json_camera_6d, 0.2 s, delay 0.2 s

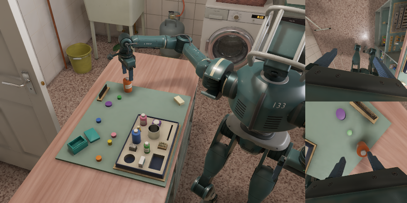R -134 -143 1460, 0 74 67, -51 -58 64, 66. L 433 255 819, 0 73 68, -81 -40 44, 110. Base. Camera 1024, -1 -73 -68
{"right": {"position": [-0.134, -0.143, 1.460], "rotation": [-0.857, 0.344, -0.383, -0.515, -0.575, 0.636], "gripper": 0.066}, "left": {"position": [0.433, 0.255, 0.819], "rotation": [-0.590, 0.550, -0.591, -0.808, -0.397, 0.436], "gripper": 0.110}, "base": [0.000, 0.000, 0.000]}

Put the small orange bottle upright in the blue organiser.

{"right": {"position": [-0.143, -0.148, 1.487], "rotation": [-0.858, 0.348, -0.377, -0.513, -0.578, 0.635], "gripper": 0.066}, "left": {"position": [0.433, 0.256, 0.820], "rotation": [-0.590, 0.550, -0.591, -0.808, -0.397, 0.436], "gripper": 0.110}, "base": [0.000, 0.000, 0.000]}
